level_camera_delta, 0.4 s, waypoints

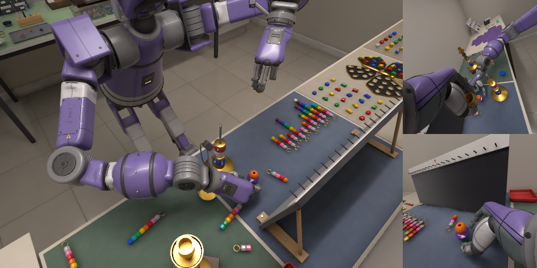R 122 633 383, 45 70 55, 77 0 -63, 26, tips 15 18 124, 15 74 126, 7 43 67, -10 41 59. L 144 380 532, 0 100 0, 36 0 93, 22, tips 15 -28 124, 23 -65 125, 7 -65 125, -11 -43 56. Base. Camera 666, -2 74 68, 100 3 0

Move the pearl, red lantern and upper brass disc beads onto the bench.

R427447516500500500511t500493500i500508500m499500507r500499506 L500500500500500500485t502490497i500504499m500505498r500500500 B499500500
